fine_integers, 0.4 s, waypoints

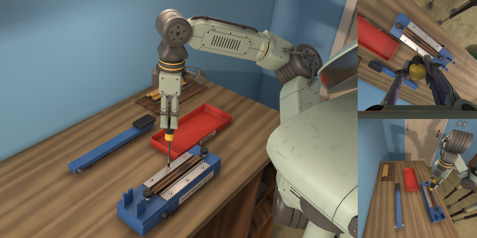R 578 131 246, 0 0 -100, -80 60 0, 31. Base. Camera -90 548 793, 68 -45 -57, -53 -85 4
57828,13149,24623,-14092,28059,-26,3086,0,0,0

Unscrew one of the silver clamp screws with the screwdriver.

57930,13139,24620,391,31406,-32,2179,-31,-105,4
